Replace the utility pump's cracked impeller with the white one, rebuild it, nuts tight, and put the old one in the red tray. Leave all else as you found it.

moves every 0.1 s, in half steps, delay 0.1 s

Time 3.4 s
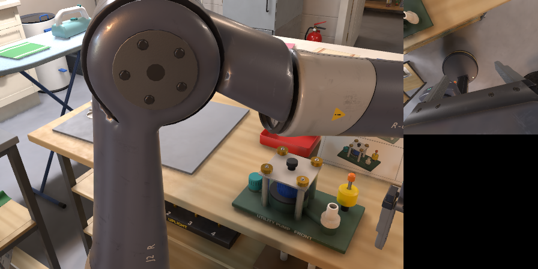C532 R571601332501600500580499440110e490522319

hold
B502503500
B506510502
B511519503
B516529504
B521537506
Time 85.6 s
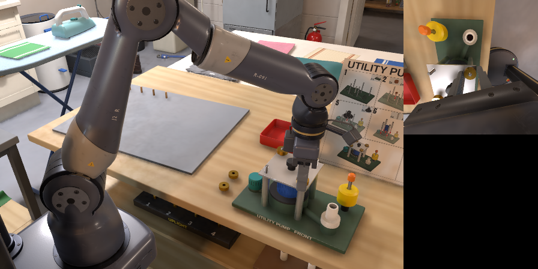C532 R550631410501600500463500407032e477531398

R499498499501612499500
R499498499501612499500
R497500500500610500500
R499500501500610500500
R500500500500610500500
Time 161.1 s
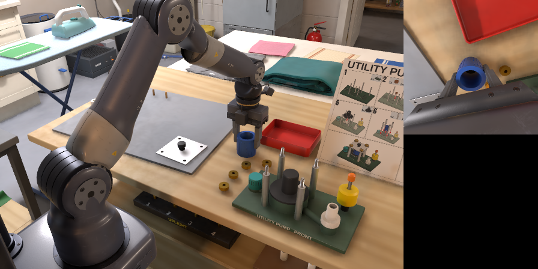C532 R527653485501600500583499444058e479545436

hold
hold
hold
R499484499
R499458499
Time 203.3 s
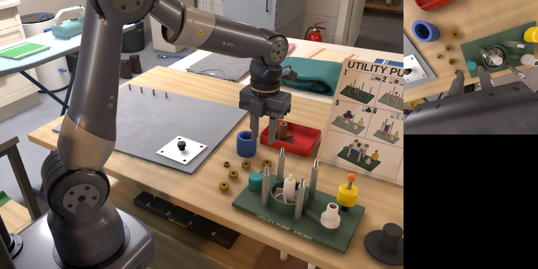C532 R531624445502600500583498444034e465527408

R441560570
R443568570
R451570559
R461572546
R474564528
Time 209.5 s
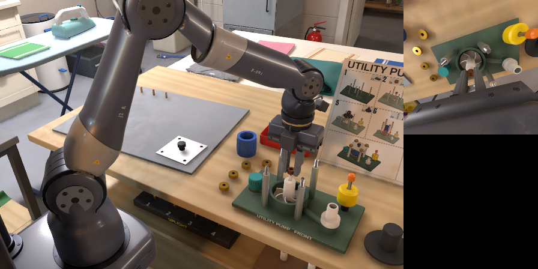C532 R547635425501600500583499444017e478532404

R500512500
R497508500
R497504500
hold
hold
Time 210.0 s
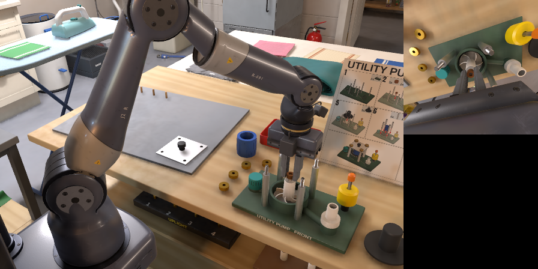C532 R547638425501600500583499444017e480533404

hold
R500504500
R500510500
R499512499
R499510499
hold
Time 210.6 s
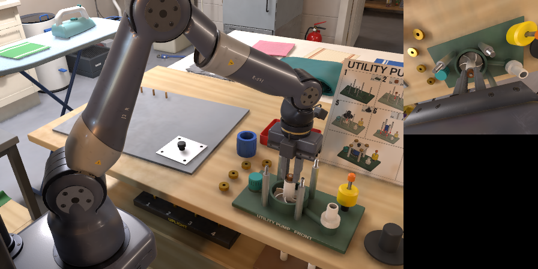C532 R547640425501600500583499444017e481533405

hold
R499504499500500500517
hold
hold
hold
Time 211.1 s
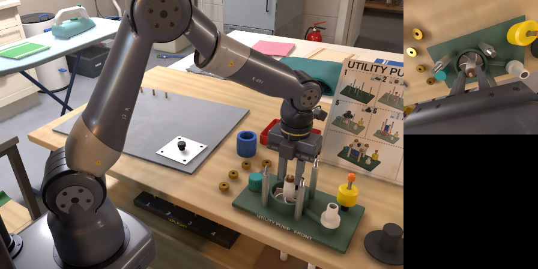C532 R547640425501600500583499444032e481534405

hold
R500498500
R500484500
R500458500
R500436500
R500422500
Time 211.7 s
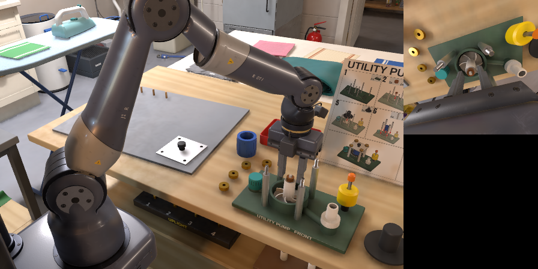C532 R547637425501600500583499444034e479533404

R505428494500502500500
R518446484500506500500
R541470467500512500522
R566492449500516500500
R582508437500518500500
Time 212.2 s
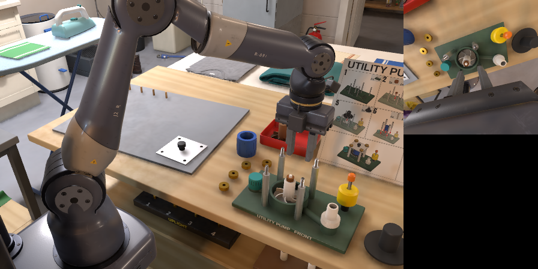C532 R552621421501600500580499440034e476531402

R588516431500518500500
R589520430500518500500
R590522428500520500500
R588524431499520499500
R586530433499520499500
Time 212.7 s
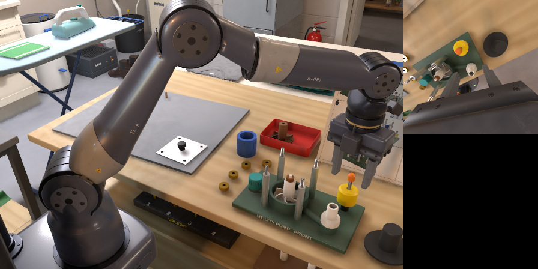C532 R576625403500600500568500427056e495543396

R575536442499518499500
R555542455499514499500
R533544473500510497500
R514542488501506499500
R503528497
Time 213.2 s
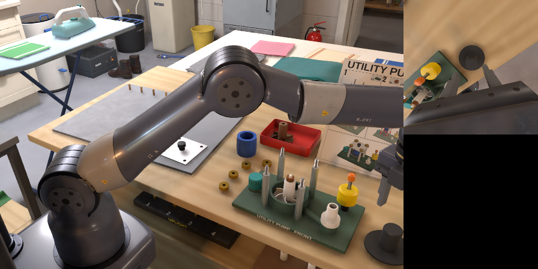C532 R594636389500600500556500417056e511561390

hold
R497500500499500499500
hold
hold
hold
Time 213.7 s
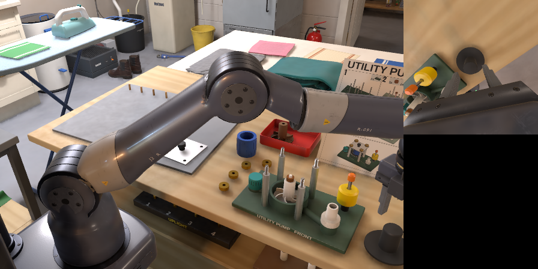C532 R595639389501600500555499417056e512563390

hold
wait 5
R496518502
R496538502
R496546502
R497542500
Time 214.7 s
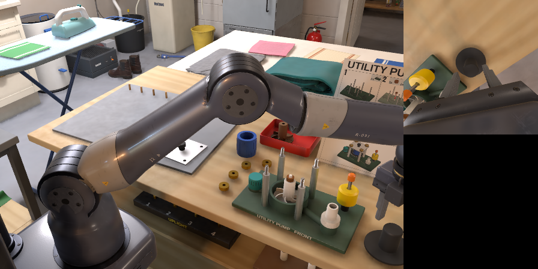C532 R594645389501600500556499417056e512564390

R497534500
R499524501
hold
R497502500
R499498499500500500460
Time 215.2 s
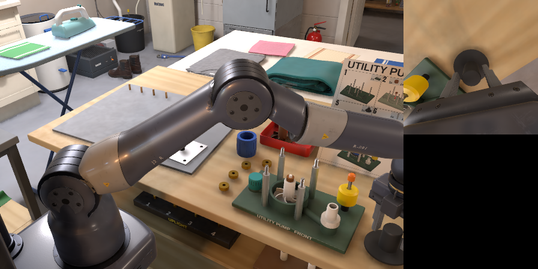C532 R594652389501600500556499417056e514566390

R499498499500500500460
R499498499500500500460
R497498500500500500460
R499498501500500500490
R499498501500500500490
